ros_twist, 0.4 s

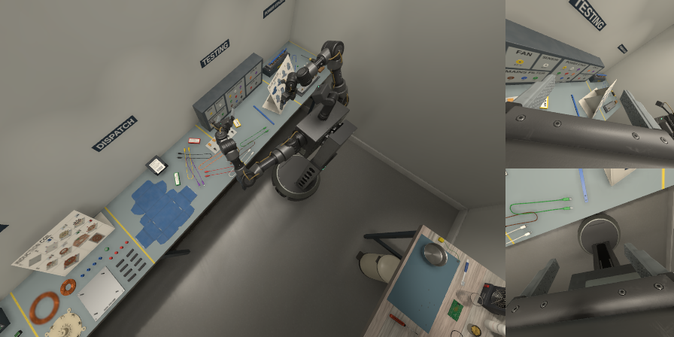R 313 50 375, 0 0 -100, 0 -100 0, 110. L 493 457 457, 68 -70 -22, -51 -66 55, 110. Base. Camera -202 855 1512, 27 -23 -94, -69 -72 -2

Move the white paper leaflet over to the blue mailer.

right_twist: {linear: {x: 0.000, y: 0.000, z: 0.000}, angular: {x: 0.00, y: 0.00, z: 0.00}}
right_gripper: {position: 0.110}
left_twist: {linear: {x: 0.075, y: -0.233, z: 0.198}, angular: {x: -0.06, y: -0.92, z: -0.67}}
left_gripper: {position: 0.110}
cmd_vel: {linear: {x: 0.000, y: 0.000}, angular: {z: 0.000}}
